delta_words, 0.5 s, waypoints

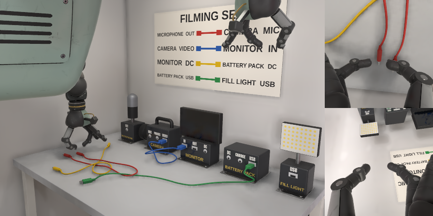R 244 -14 706, 45 73 52, -72 -4 69, 34, tips 0 -27 145, 23 100 132, 0 25 147, -23 103 129. L -308 364 1072, 0 100 1, -62 1 -79, 26, tips 0 23 129, 23 -103 129, 0 -21 131, -23 -102 129. Base. Camera 395, 0 20 98, 100 0 0

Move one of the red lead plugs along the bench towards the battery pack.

R right 0 open 1t500499500i500504496m500500500r500500499 L left 4 down 18 away 2 tipright 1 close 5t500498499i500500500m500503499r500500500 B500500500
